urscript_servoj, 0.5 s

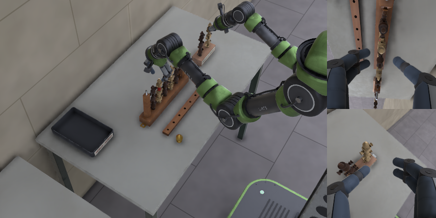R joints 8 8 104 7 -69 107, 621 -356 221, 33 -56 -76, -67 -70 23, 42, tips 0 -30 145, 12 29 146, -12 29 146. L joints -15 30 78 -4 -67 -162, 691 49 219, 0 -14 -99, 100 1 0, 42, tips 0 30 145, 12 -29 147, -12 -29 146. Torso joints 742. Base. Camera 9 1022 1481, 35 -52 -78, -83 -56 0
servoj([0.1410, 0.1376, 1.8076, 0.1297, -1.1987, 1.8727]) # right
rq_move(169) # right
set_thumb([0.000, -0.030, 0.145]) # right
set_index([0.012, 0.029, 0.146]) # right
set_middle([-0.012, 0.029, 0.146]) # right
servoj([-0.2569, 0.5160, 1.3552, -0.0719, -1.1653, -2.8237]) # left
rq_move(169) # left
set_thumb([0.000, 0.030, 0.145]) # left
set_index([0.012, -0.029, 0.147]) # left
set_middle([-0.012, -0.029, 0.146]) # left
set_torso([0.742])
set_base([0.000, 0.000, 0.0000])

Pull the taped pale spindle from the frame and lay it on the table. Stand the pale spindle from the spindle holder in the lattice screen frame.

servoj([0.2821, 0.4798, 1.4159, 0.2037, -1.1869, 2.7241]) # right
rq_move(170) # right
set_thumb([0.000, -0.031, 0.145]) # right
set_index([0.012, 0.028, 0.147]) # right
servoj([-0.2575, 0.5137, 1.3607, -0.0723, -1.1678, -2.8235]) # left
set_thumb([0.000, 0.031, 0.146]) # left
set_base([0.000, 0.000, 0.0001])
